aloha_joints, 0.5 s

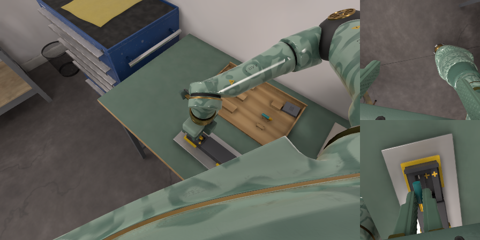R joints 74 46 -110 124 -146 85 37, 302 -182 941, 1 -1 -100, 42 -91 1, 9. L joints 9 134 -10 99 164 -101 31, 328 492 1335, 0 0 -100, 0 -100 0, 110. Torso joints 460. Base. Head -23 60. Camera 92 -26 1481, 46 -20 -87, -40 -92 0
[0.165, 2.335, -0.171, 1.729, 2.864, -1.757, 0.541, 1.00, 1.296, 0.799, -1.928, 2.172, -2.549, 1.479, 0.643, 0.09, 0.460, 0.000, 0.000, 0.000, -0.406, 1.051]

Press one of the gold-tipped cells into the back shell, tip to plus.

[0.165, 2.335, -0.171, 1.729, 2.864, -1.757, 0.541, 1.00, 1.266, 0.796, -1.928, 2.132, -2.547, 1.448, 0.637, 0.07, 0.460, 0.000, 0.000, 0.000, -0.405, 1.050]
